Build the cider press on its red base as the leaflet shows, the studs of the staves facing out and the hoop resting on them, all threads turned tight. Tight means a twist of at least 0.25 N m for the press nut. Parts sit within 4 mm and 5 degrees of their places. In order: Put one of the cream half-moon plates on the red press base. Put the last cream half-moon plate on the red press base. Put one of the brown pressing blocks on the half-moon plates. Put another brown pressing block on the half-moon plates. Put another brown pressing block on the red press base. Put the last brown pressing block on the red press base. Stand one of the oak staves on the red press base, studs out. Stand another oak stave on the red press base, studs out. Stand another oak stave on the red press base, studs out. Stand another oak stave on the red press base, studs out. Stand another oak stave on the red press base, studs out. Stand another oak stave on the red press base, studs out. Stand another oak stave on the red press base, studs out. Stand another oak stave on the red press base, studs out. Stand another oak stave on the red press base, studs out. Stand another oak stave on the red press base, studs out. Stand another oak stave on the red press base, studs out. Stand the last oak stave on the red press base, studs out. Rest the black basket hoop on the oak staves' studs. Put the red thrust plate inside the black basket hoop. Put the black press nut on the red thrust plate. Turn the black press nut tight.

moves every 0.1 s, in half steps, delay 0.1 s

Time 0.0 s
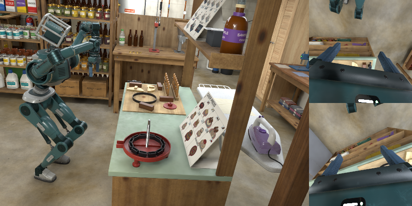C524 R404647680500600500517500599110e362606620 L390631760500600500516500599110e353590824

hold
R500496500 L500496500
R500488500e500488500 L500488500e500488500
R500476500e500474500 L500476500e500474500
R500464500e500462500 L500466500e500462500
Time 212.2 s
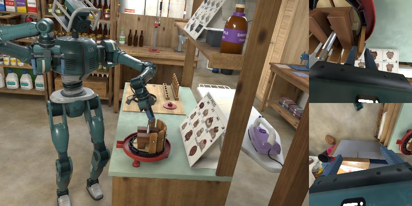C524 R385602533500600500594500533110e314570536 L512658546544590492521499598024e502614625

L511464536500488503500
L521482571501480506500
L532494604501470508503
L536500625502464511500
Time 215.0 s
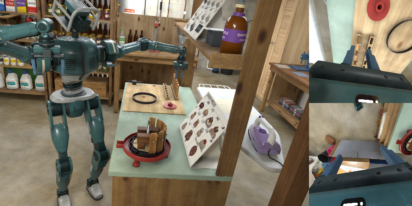C524 R385602533500600500594500533110e314570536 L562655718499600500400499500034e486595724

L506552515501496498500
L500534503
hold
hold
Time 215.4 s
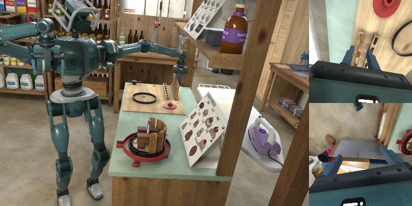C524 R385602533500600500594500533110e314570536 L563663721500600500400500497036e488598723

L500500500
L500504500
L500524500500498500500
L501544498
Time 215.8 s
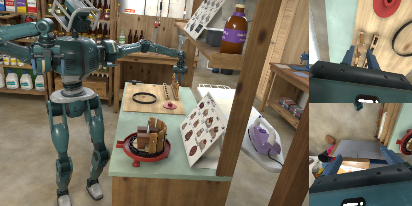C524 R385602533500600500594500533110e314570536 L563664721500600500400500497036e488598723

L501550498
L500546500500500500464
L499528502
hold
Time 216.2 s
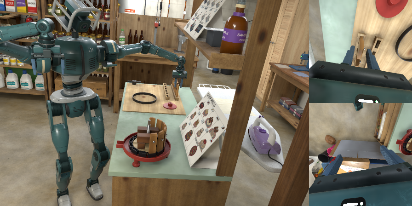C524 R385602533500600500594500533110e314570536 L563674721500600500400500496029e490599722

hold
hold
hold
L500494500
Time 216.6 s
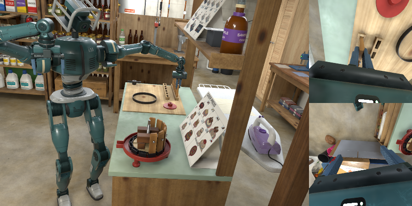C524 R385602533500600500594500533110e314570536 L563675721500600500400500496011e490599722

L500470500
L500440497
L495410486500496500500e485486514
L489396472500492500500e481486516
